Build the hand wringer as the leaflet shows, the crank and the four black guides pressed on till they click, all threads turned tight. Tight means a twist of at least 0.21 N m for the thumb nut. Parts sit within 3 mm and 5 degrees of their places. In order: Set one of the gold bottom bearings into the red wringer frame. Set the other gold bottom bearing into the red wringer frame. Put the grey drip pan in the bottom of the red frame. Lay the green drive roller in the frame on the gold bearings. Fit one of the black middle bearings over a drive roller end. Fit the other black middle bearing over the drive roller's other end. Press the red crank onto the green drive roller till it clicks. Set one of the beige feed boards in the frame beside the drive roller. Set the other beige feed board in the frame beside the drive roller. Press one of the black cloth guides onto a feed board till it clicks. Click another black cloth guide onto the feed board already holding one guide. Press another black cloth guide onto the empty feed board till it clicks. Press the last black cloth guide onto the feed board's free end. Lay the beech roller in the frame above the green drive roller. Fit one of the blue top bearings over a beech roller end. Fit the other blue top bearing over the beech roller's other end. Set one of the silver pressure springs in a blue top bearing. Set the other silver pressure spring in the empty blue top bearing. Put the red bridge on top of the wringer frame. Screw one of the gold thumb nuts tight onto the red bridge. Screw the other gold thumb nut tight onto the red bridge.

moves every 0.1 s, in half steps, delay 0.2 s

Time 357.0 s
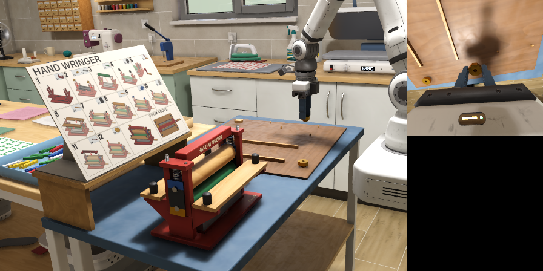C517 R578605618500600501552499586031e613475572

R447466422498406501500
R451468429498404501500
R453470432500404500500
R456470436500406500500
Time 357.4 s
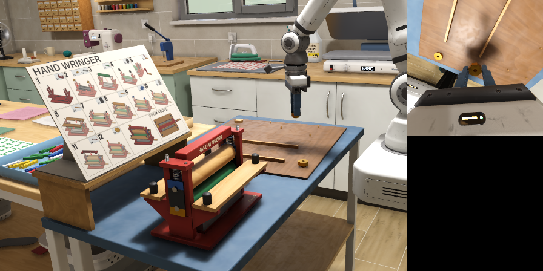C517 R566597601500600501490499599031e615471559

R457472438498406501500
R458472439498406501500
R458472439500406500500
R458472439500406500500
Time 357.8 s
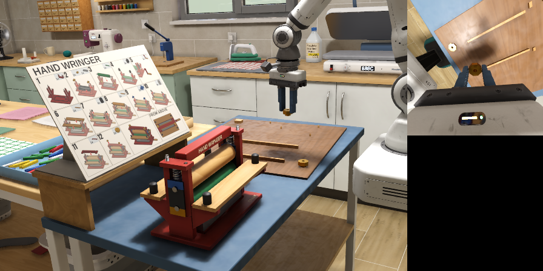C517 R558591588500600500430500571031e616469552

R459472438500406500500
R459472438498408501500
R458470436498408501500
R456470436499406498500
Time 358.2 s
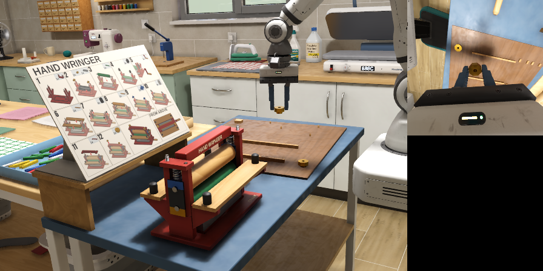C517 R549585575500600501401500512031e617469547

R455468434500406500500
R452468431500406500500
R451464425498408501500
R445462416497408499500
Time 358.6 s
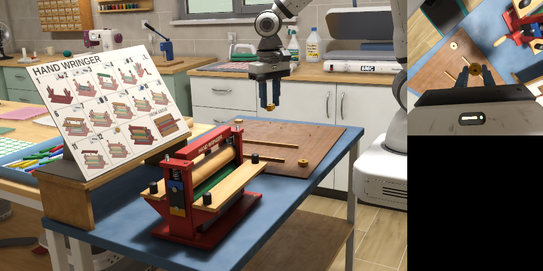C517 R540579562500600500414500448031e616469544

R438460409499410498500
R434458402500422500500
R430462397498438501500
R434486402498462501500
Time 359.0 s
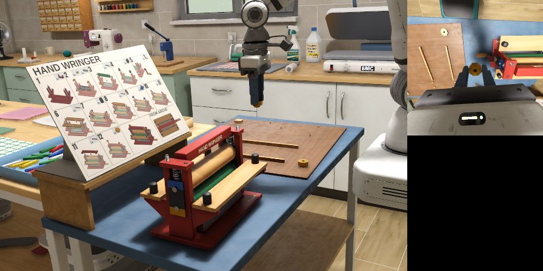C517 R528571544501600500463501407031e612469541

R441514414498482501500
R462536446
R484544479498500501500
R499532498
